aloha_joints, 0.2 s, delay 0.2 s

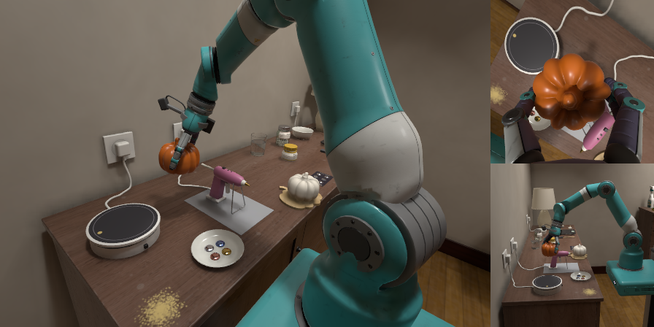R joints 15 24 98 9 54 9, 505 -56 169, 30 21 -93, 59 -81 1, 88, tips 0 -53 122, 10 50 123, -10 49 124. Torso joints 519. Camera 48 284 400, 55 -73 -40, -78 -63 7
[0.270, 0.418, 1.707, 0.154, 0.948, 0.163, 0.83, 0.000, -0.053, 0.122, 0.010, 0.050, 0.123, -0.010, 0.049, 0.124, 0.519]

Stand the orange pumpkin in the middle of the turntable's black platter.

[0.063, 0.481, 1.724, 0.214, 0.851, 0.185, 0.69, 0.000, -0.038, 0.125, 0.010, 0.037, 0.124, -0.010, 0.038, 0.125, 0.519]
